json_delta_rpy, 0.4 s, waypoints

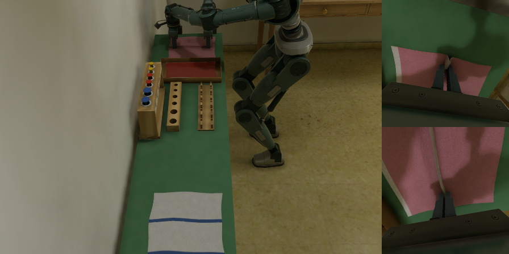R 349 -53 13, 0 1 -100, 1 -100 -1, 2. L 531 -58 14, 2 0 -100, -1 -100 0, 8. Base. Camera 339 1803 1195, 5 -72 -69, -100 -3 -4

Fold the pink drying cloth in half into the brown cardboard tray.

{"right": {"position": {"x": 0.0, "y": -1.0, "z": 6.2}, "rotation": {"roll": -0.3, "pitch": 0.2, "yaw": -0.1}, "grip": 0.01}, "left": {"position": {"x": 0.6, "y": 1.7, "z": 5.5}, "rotation": {"roll": 0.2, "pitch": 0.1, "yaw": 0.0}, "grip": 0.07}}
